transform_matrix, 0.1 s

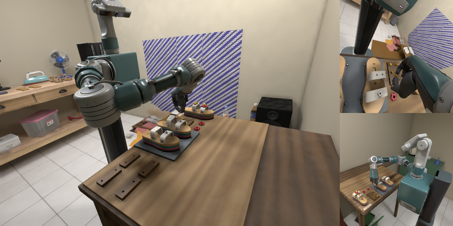R 410 -31 103, -2 4 -100, -74 67 4, 2, tips 18 33 106, 18 57 107, 6 44 68, -10 41 60, -22 40 54. Base. Camera 699 -644 390, -44 81 -39, 89 45 -9
matrix: -0.670 -0.742 -0.018 0.410 -0.742 0.669 0.042 -0.031 -0.019 0.042 -0.999 0.103; gripper: 0.002; thumb: 0.018 0.033 0.106; index: 0.018 0.057 0.107; middle: 0.006 0.044 0.068; ring: -0.010 0.041 0.060; little: -0.022 0.040 0.054
base: 0.000 0.000 0.000

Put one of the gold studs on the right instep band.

matrix: -0.568 -0.823 -0.028 0.397 -0.823 0.567 0.034 -0.093 -0.012 0.042 -0.999 0.115; gripper: 0.000; thumb: 0.018 0.034 0.106; index: 0.018 0.055 0.106; little: -0.021 0.040 0.055
